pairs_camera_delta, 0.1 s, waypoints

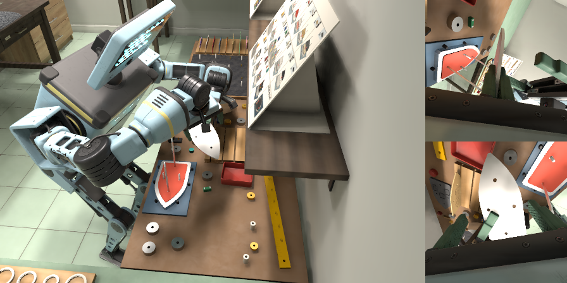R -26 -43 1069, 12 48 87, -87 48 -14, 108. L -23 -47 1125, -18 87 -45, 15 -43 -89, 5. Base. Camera 862, -1 -76 -65

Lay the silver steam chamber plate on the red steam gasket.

R: position x=+0 y=+0 z=+0 | L: position x=+9 y=+0 z=-6 rotation rx=-3.6 ry=+13.9 rz=-6.9 grip=-5 | base forward=+0 left=+1 turn_left=+0.0
